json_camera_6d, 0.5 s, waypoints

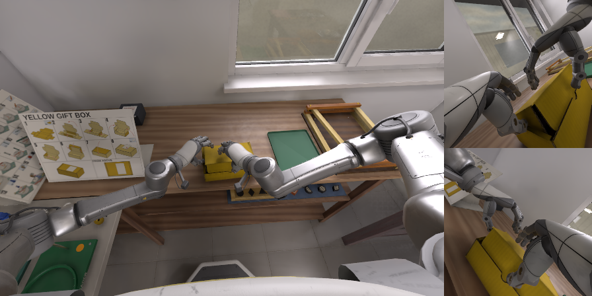R 22 53 717, -21 32 92, -49 -85 19, 71, tips 12 8 134, 25 95 136, 7 94 135, -11 95 131. L -67 25 749, 43 14 89, -40 92 5, 54, tips 13 -18 133, 25 -89 135, 6 -88 135, -11 -89 132. Base. Camera 702, 0 -63 -78
{"right": {"position": [0.022, 0.053, 0.717], "rotation": [-0.846, 0.416, -0.333, -0.491, -0.851, 0.185], "gripper": 0.071, "thumb": [0.012, 0.008, 0.134], "index": [0.025, 0.095, 0.136], "middle": [0.007, 0.094, 0.135], "ring": [-0.011, 0.095, 0.131]}, "left": {"position": [-0.067, 0.025, 0.749], "rotation": [0.810, 0.376, -0.449, -0.400, 0.915, 0.046], "gripper": 0.054, "thumb": [0.013, -0.018, 0.133], "index": [0.025, -0.089, 0.135], "middle": [0.006, -0.088, 0.135], "ring": [-0.011, -0.089, 0.132]}, "base": [0.000, 0.000, 0.000]}

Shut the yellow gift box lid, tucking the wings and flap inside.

{"right": {"position": [0.022, 0.053, 0.719], "rotation": [-0.847, 0.415, -0.333, -0.489, -0.854, 0.177], "gripper": 0.066, "thumb": [0.012, 0.010, 0.134], "index": [0.025, 0.092, 0.135], "middle": [0.007, 0.092, 0.135], "ring": [-0.011, 0.092, 0.131]}, "left": {"position": [-0.065, 0.028, 0.756], "rotation": [0.810, 0.376, -0.450, -0.399, 0.916, 0.048], "gripper": 0.064, "thumb": [0.012, -0.008, 0.135], "index": [0.025, -0.088, 0.135], "middle": [0.006, -0.089, 0.135], "ring": [-0.011, -0.089, 0.132]}, "base": [0.000, 0.000, -0.001]}
